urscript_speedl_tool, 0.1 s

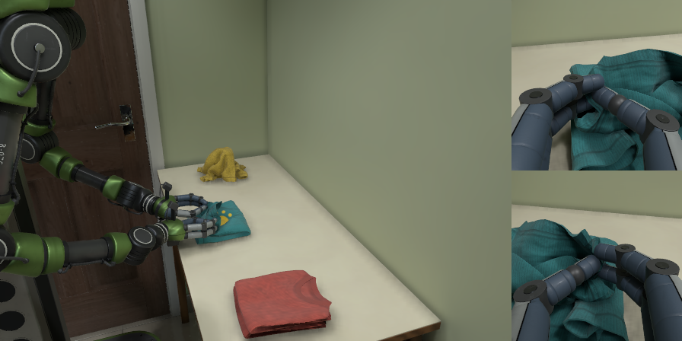R -139 598 1001, 90 10 42, 43 -15 -89, 0, tips 0 -5 141, 12 6 144, -12 7 145. L -176 598 1107, 97 11 21, 20 14 -97, 0, tips 0 4 141, 12 -2 142, -12 -7 145. Base. Camera 649, -1 40 92, 100 2 0

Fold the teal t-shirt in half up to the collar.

speedl(in_tool([0.008, 0.001, 0.000, 0.00, 0.00, 0.00]), a=5) # right
rq_move(255) # right
set_thumb([0.000, 0.000, 0.000]) # right
set_index([0.000, 0.000, 0.000]) # right
set_middle([0.000, 0.000, 0.000]) # right
speedl(in_tool([0.008, -0.001, 0.001, 0.00, 0.00, 0.00]), a=5) # left
rq_move(255) # left
set_thumb([0.000, 0.000, 0.000]) # left
set_index([0.000, 0.000, 0.000]) # left
set_middle([0.000, 0.000, 0.000]) # left
set_base([0.000, 0.000, 0.00])
